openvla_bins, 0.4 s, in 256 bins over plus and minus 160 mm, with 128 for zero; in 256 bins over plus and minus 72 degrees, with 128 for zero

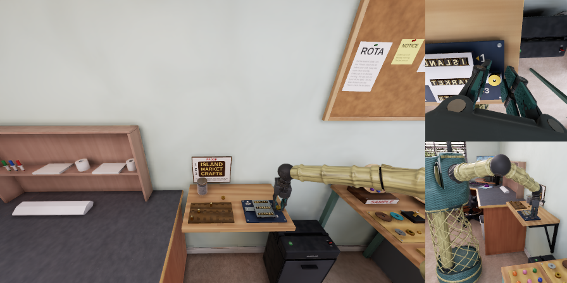R 389 371 838, 0 92 40, 95 13 -29, 31. Base. Camera 728, 0 -91 -41

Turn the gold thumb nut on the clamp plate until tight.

123 127 128 128 81 107 70 128 128 128
